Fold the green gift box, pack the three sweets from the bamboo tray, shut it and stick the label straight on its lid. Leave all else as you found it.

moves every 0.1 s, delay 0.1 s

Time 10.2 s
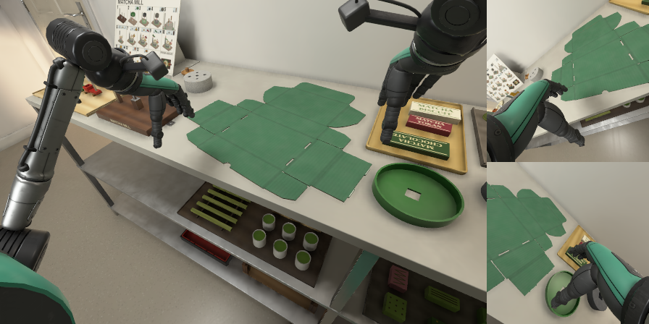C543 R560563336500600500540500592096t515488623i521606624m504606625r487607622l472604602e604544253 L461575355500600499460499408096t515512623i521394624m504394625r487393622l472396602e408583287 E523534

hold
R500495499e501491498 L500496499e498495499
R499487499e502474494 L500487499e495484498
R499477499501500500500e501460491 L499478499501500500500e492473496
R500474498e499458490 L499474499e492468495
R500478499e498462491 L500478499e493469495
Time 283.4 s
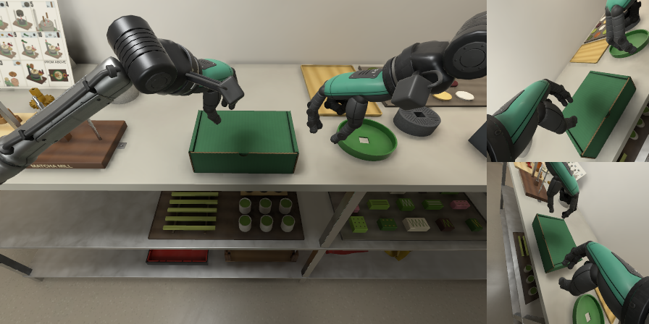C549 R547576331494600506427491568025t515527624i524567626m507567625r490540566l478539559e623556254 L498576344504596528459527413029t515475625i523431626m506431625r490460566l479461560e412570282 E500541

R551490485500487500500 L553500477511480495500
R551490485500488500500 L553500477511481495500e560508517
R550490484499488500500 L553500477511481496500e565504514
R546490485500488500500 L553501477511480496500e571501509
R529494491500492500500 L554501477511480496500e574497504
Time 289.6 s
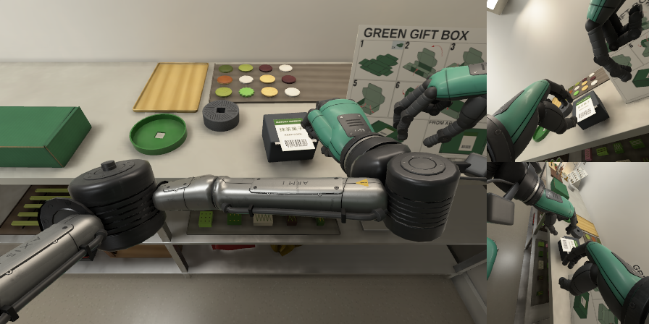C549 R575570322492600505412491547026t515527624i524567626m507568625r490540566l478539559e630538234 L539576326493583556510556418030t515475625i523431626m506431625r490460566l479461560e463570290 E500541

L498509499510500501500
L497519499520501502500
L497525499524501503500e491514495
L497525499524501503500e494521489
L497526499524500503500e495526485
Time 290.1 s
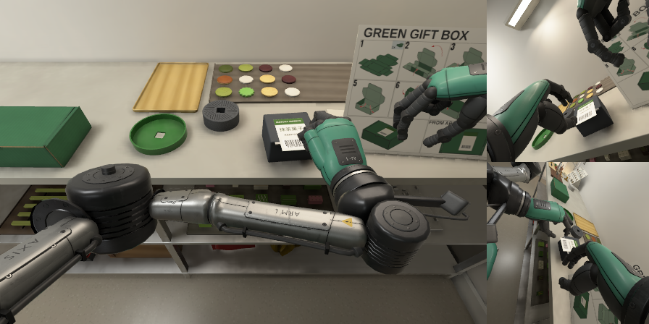C549 R575570322492600505412491547026t515527624i524567626m507568625r490540566l478539559e630538234 L539582327492568573508573432030t515475625i523431626m506430625r490460566l479461560e460573289 E500541

L496525500524500503500e496526483
L496525500524501503500e497525482
L497525502524501503500e498523481
L496526509520501502500e501521480
L496524517514500501500e502518481
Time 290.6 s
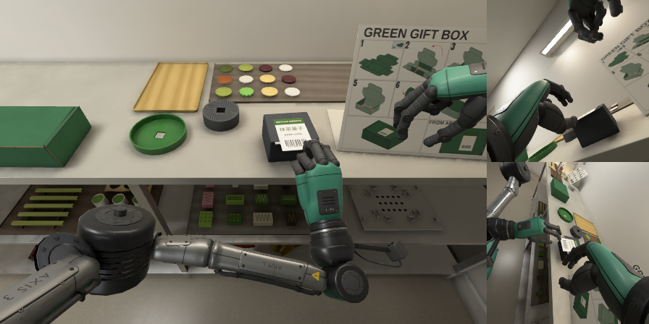C549 R575570322493600505412491547026t515527624i524567626m507568625r490540566l478539559e630537234 L537595328491527596503596473030t515475625i523431626m506430625r490460566l479461560e458588278 E500541

L496515520507500501500e502512487
L497506520e500508492
L498500520e499506494
L498499520500500500500e500504495
L498499519e501501499
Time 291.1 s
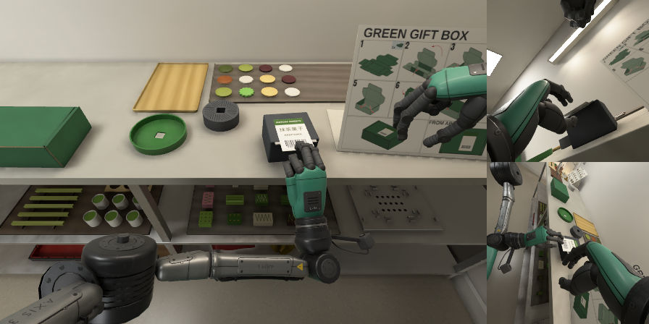C549 R575570322493600505412491547026t515527624i524567626m507568625r490540566l478539559e630538234 L536600337490518598502598482030t515475625i523431626m506430625r490460566l479461560e459592274 E500541

L498499518
L498500511
hold
hold
hold
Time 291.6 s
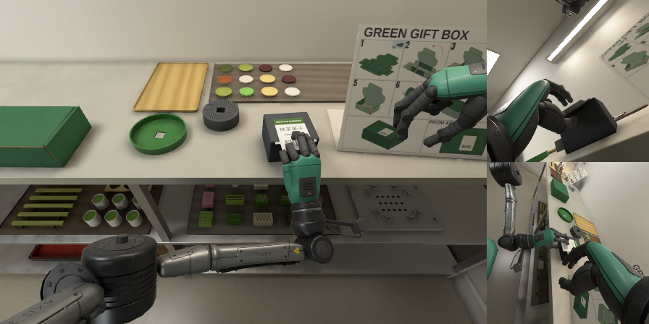C549 R575570322493600505412491547026t515527624i524567626m507568625r490540566l478539559e630538234 L535600344491518598502598482030t515475625i523431626m506430625r490460566l479461560e459592274 E500541

L500499500
hold
hold
L500499500
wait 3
Lt500494500i500506500m500505500
hold
Lt500494500i500506500m500506500
Lt500495500i500506500m500506500
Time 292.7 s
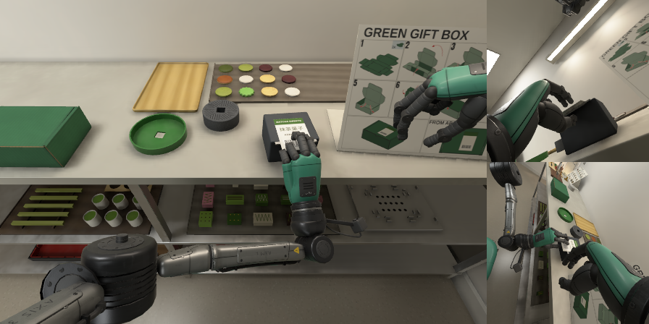C549 R575570322492600505412491547026t515527624i524567626m507568625r490540566l478539559e630538234 L535600345491518598502598483020t515470625i523436626m506435626r490460566l479461560e459592274 E500541

Lt500495500i500506500m500505500
Lt500495500i500506500m500506500
Lt500495500i500506500m500506500
Lt500495500i500506500m500506500
Lt500495500i500506500m500506500
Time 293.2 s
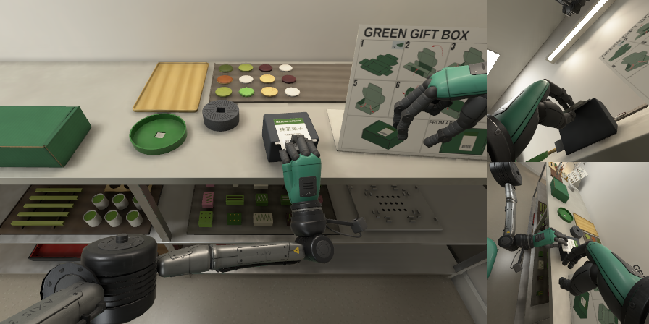C549 R575570322492600505412491547026t515527624i524567626m507568625r490540566l478539559e630538234 L535600345491518598502598482006t515464625i524443626m506443626r490460566l479461560e459592274 E500541

Lt500495499i500502499m500505499
Lt500497498i499504498m500502498l500500499
Lt500491497i498506497m500504497r500500498l500500498
L500496499t501485494i498508496m500507496r500500497l501500497
L500488496t502483493i498508496r500500497
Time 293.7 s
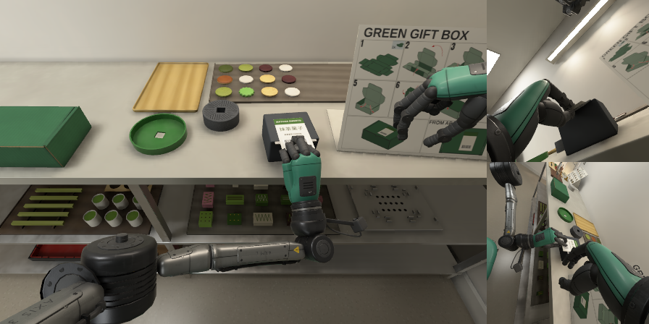C549 R575570322493600505412491547026t515527624i524567626m507568625r490540566l478539559e630538234 L535599345491517598502598483000t515461624i523448626m506447625r490460566l479461559e459592274 E500541

L500481494t502481493i498509496m499507497r500500497l501499497
L500478491i499508497r500500497
L500478491i499506497r500500497l500500498
L501479492r500500497l500500498
L501479492l500500498
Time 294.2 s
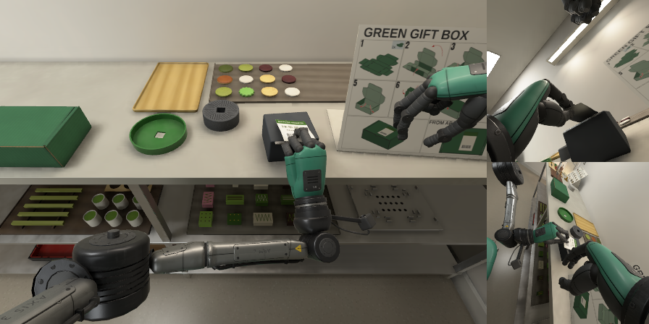C549 R575570322492600505412491547026t515527624i524567626m507568625r490540566l478539559e630538234 L535591342491518598502598482000t515460624i524451625m506448625r490460561l479460555e456591276 E500541

L501480492r500499497l500499498
L489482491499501500500e484497505
L470487489496502500500e463498504
L455492488494503499500r499499498l500499498e447499500
L449494488494504499500e443498495
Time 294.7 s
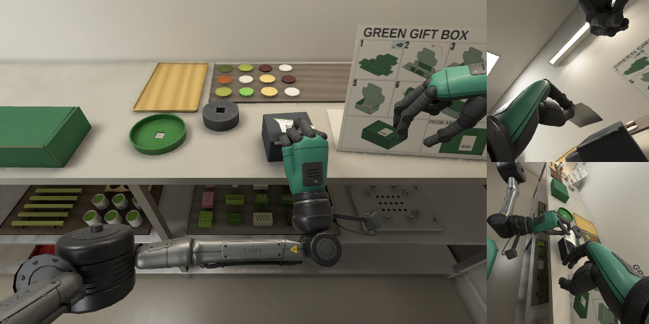C549 R575570322492600505412491547026t515527624i524567626m507568625r490540566l478539559e630538234 L530582337492521598501598479000t515460624i523451625m506448625r490459558l479459552e448590277 E500541

L449493489494504500500e443495492
L451493489493503500500e444491489
L451493488493503500500e446488486
L451493488494503499500e445483482
L461495490495503499500
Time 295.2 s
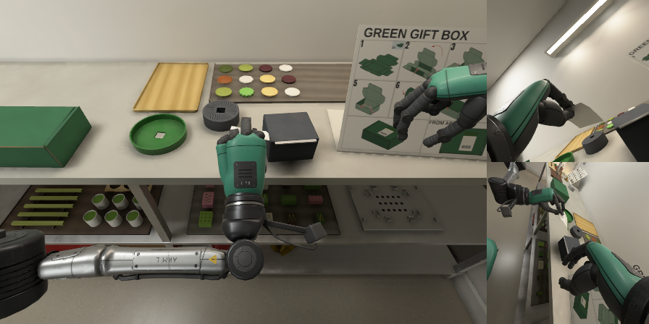C549 R575570322492600505412491547026t515527624i524567626m507568625r490540566l478539559e630538234 L504579331499533594500594467000t515460624i523451625m506448625r490458556l478458551e418587273 E500541

L481497495498501500500
hold
hold
hold
hold
